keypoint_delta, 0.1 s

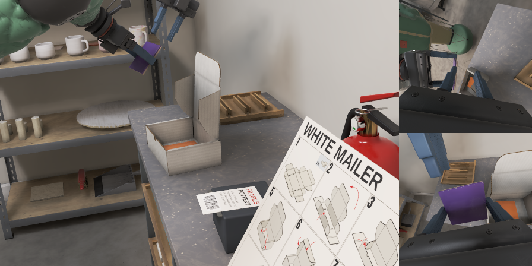R -175 294 1382, 62 70 36, 50 1 -87, 90. L -120 246 1448, -50 84 -21, 78 54 32, 41. Base. Camera 1331, -3 36 93, 100 7 0

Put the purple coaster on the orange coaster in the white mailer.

R520503467485524475469525489 L493511488515505521506514532 B500500500
